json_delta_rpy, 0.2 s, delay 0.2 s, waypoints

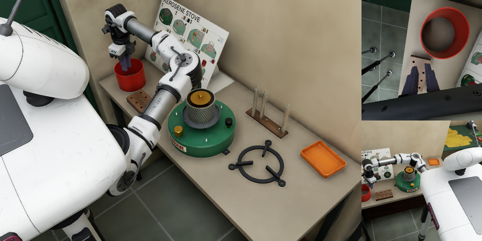R 522 494 959, -3 5 -100, 87 49 0, 16. Base. Camera 152 -546 1773, 34 59 -73, 82 -56 -8

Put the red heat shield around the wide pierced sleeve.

{"arm": {"position": {"x": -10.8, "y": 40.4, "z": -20.3}, "rotation": {"roll": -2.8, "pitch": -1.7, "yaw": 8.9}}, "base": {"forward": -0.2, "left": 0.2, "turn_left": 0.0}}
